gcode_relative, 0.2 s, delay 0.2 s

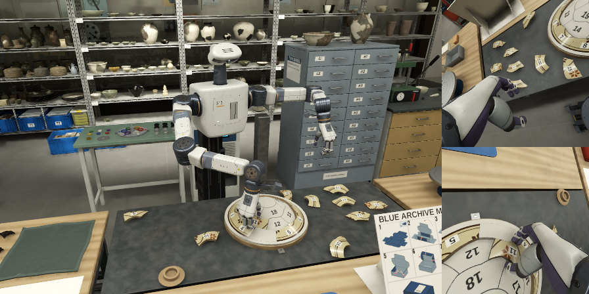R 653 -141 80, -23 39 -89, 41 -79 -46, 47, tips 15 15 124, 24 77 125, 6 78 126, -10 42 58, -22 41 53. L 447 368 213, -34 1 -94, -94 0 34, 54, tips 15 -12 124, 24 -81 125, 6 -81 126, -10 -40 66, -21 -39 59. Base. Camera 1514 -698 849, -83 39 -40, 44 90 -2

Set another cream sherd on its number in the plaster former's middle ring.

T1 G91 G1 X4.5 Y-12.1 Z15.6 A-0.2 B-0.4 C0.5 S47.6
T1 M100 (ring) 0.0 0.6 2.0
T2 G91 G1 X0.0 Y0.0 Z0.0 A0.0 B0.0 C0.0 S53.8
